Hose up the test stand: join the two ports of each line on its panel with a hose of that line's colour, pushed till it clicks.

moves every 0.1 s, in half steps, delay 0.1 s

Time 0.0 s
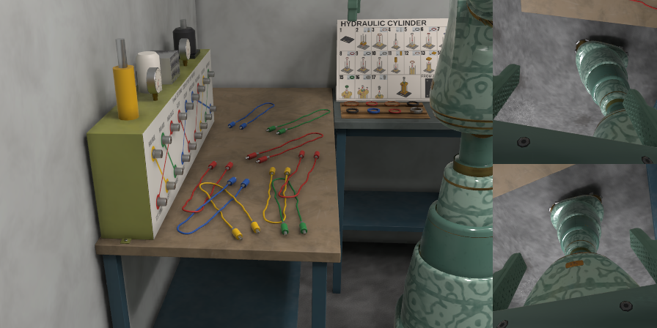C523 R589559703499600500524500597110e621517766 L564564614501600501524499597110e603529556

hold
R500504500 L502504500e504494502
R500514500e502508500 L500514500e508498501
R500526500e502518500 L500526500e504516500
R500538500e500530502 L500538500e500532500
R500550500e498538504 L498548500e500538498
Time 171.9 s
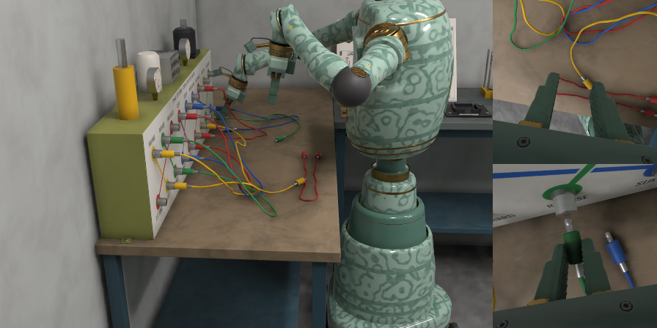C523 R473678773456590506513499599016e551625819 L515625645483599502512500599034e560601588

R486498501
R486500503
R488500503
hold
R494500502500500502500
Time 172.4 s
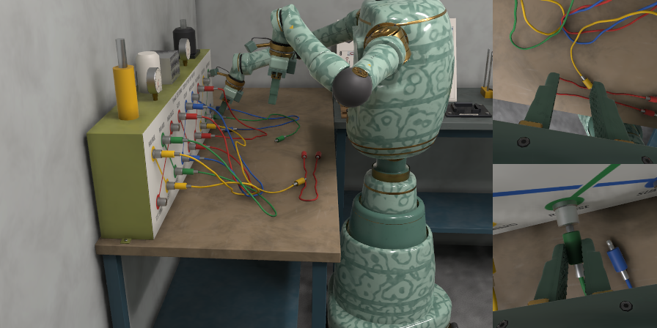C523 R471678773456590506513500599016e550624817 L516625645483598502512500599034e560601588

hold
R494500502
R490500501
R484500503
R478500503
R474500504
R470500506
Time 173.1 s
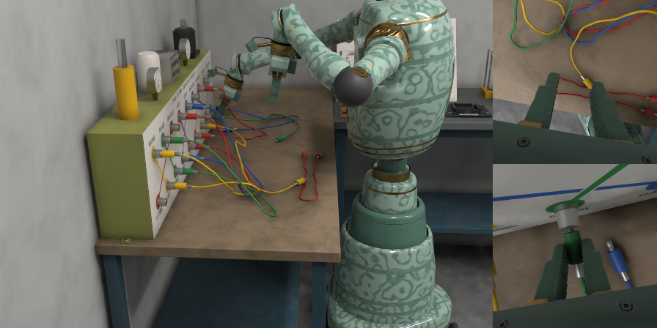C523 R470678773457590506513500599016e549624816 L516625645483598502512500599034e560601588

R468502506
hold
hold
R482502505
R488502503
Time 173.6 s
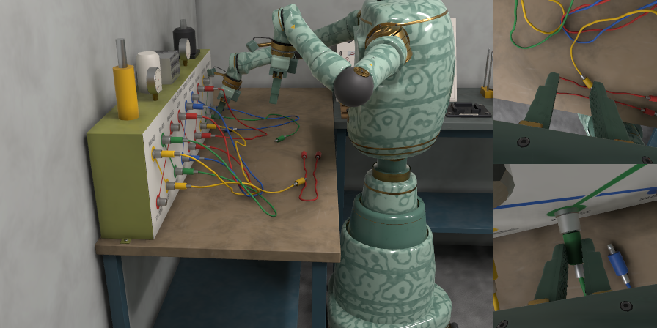C523 R469678773458591506513500599016e548624815 L516625645482598502512500599034e560601588

R494502502
R498502502
hold
R498500500
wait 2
R498500502500500502518
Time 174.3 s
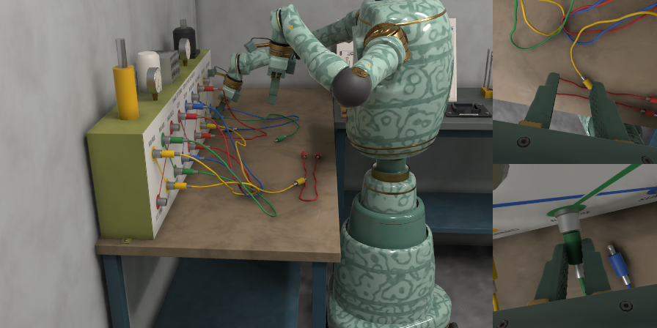C523 R469678773456590506513500599016e549624816 L515625645483598502512500599034e560601588

hold
hold
R502500500
R506494498
R510482499
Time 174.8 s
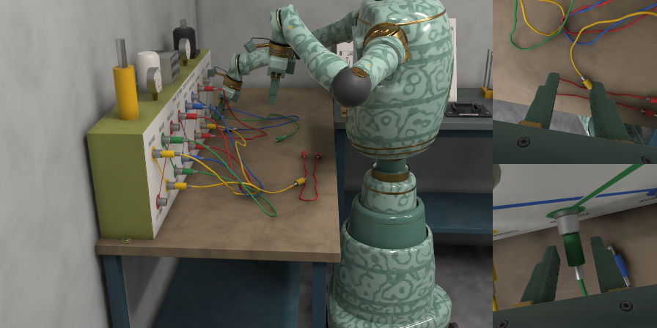C523 R469678774456589506513500599034e549625817 L515625645483599502512500599034e560601588

R518462499
R528438498
R530424500500498500500e502460528
R526416508500494498500
R529452520500484498500
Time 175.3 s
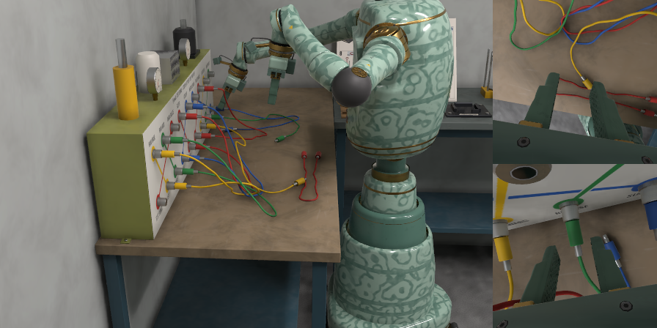C523 R474666773455589506512500599034e550619822 L515625645483599502512500599034e560601588

R538518537500472498500
R541562547500466496500
R539570547500466496500
R532558536500472498500
R522540524500482500500
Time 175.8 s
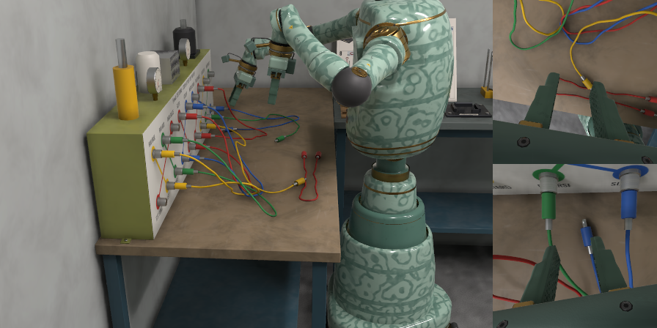C523 R484670783457590495488500599034e561620833 L515625646483599502512500599034e560601588

R513520513500490500500
hold
hold
R500500500
hold
R498506500500502500500
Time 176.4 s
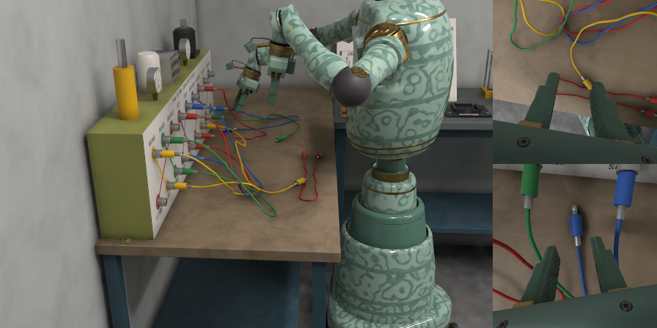C523 R487676786458590491478500598034e566622836 L515625645483598502512500599034e560601588

R494516498500504500500
R486532497500508500500
R476552494500512500500
R474562494500512500500
R478560495500510500500
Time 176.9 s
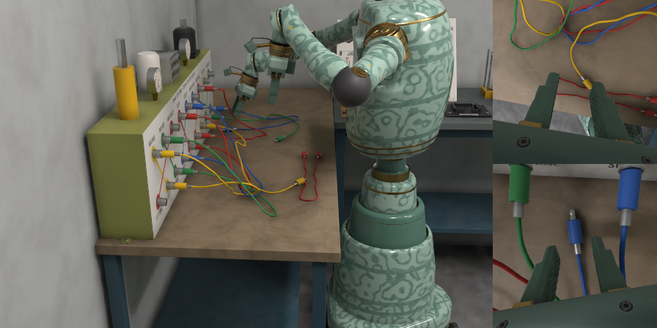C523 R484683785458591493484500599034e564626833 L515625645483598502512500599034e560601588

R484550497500506500500
R490536499
R494520500
hold
hold
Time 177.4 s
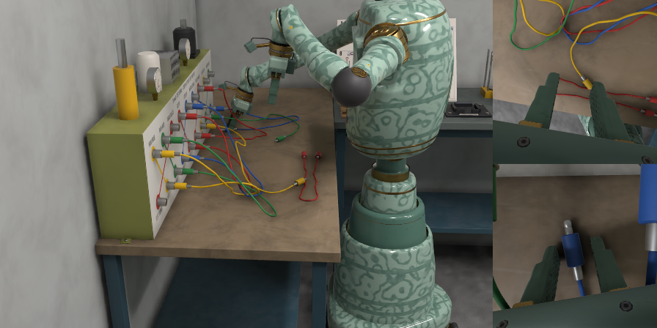C523 R480695785458591495489500599034e562631827 L515625645483598502512500599034e560601588

R502500500500500500466
hold
hold
hold
R500500500
hold
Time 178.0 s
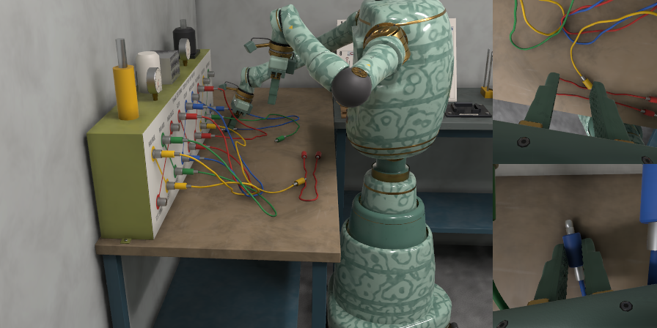C523 R480695785458591495489500599016e562631827 L515625645483598502512500599034e560601588

hold
R506488500
R512474501
R522452503
R532434504
R536422504
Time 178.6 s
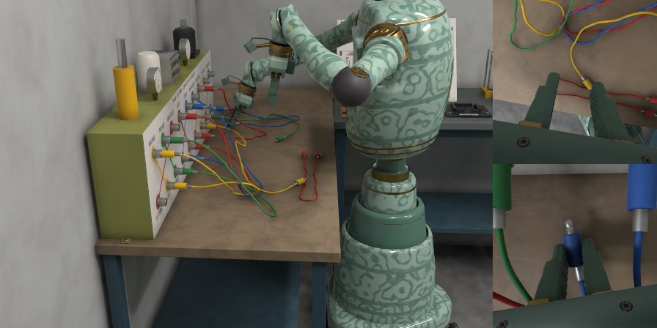C523 R483688785458591495489500599016e563629830 L515625645483599502512500599034e560601588

R536416504
R530408504
R524404504e500448524
R514398501
R507394492
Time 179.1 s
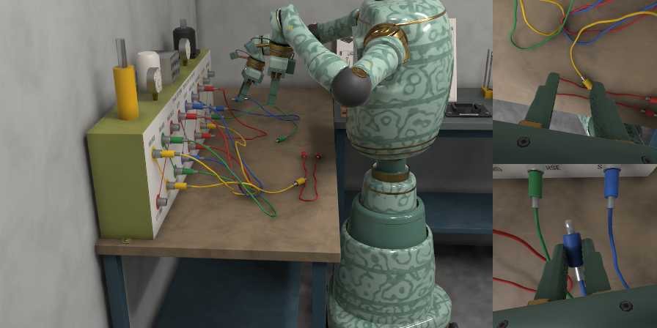C523 R491664786458590495489500599016e566618838 L515625645483599502512500599034e560601588

R498400470500502498500
R494412445500506500500
R489436421500508500500
R488462403500510500500
R487476397500510500500
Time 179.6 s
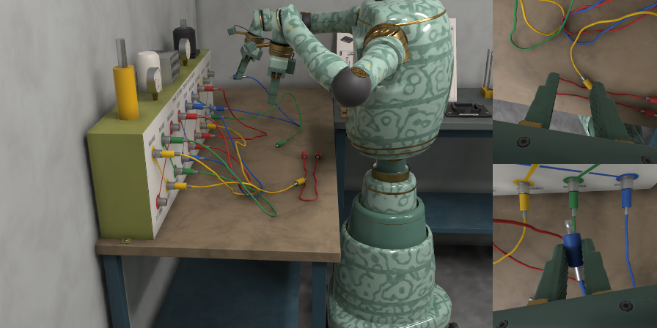C523 R489641772458591497494500600016e556606833 L515625645483598502512500599034e560601588

R487480395500510500500
R487482395500510500500
R487482395500510500500
R489482395500510500500
R487482395498510500500e465480397
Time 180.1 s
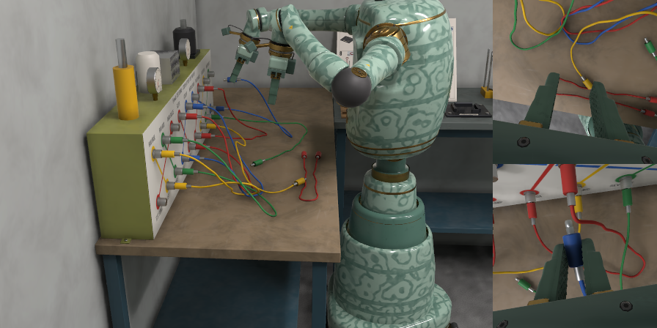C523 R485636743458591502504500600016e539598810 L515625645483599502512500599034e560601588

R481492402498510500500e473492396
R472506416500508502500
R462526445500506502500
R456542475
R464540494
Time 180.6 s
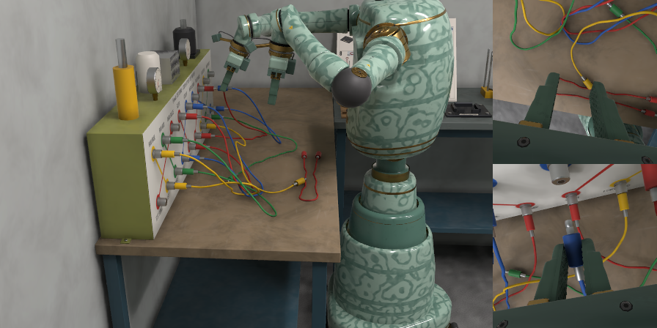C523 R477639722459591506512499599016e532597784 L515626645483599502512500599034e560601588

R476526502498500502500
R490512503
hold
R500500502
hold
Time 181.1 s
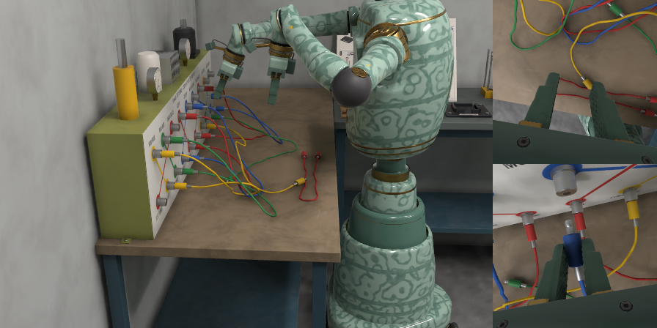C523 R472644721458591505512500599016e532601781 L515625645483598502512500599034e560601588

R500500502
R492502503
R482502507
R475502508
R474504506
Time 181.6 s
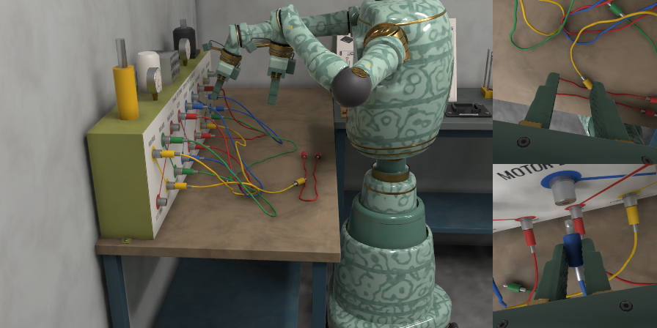C523 R469644723458591505512500599016e532601780 L515625645483599502512500599034e560601588

R478502505500502502500
R482498503
R486498501
R488498503
R490500503
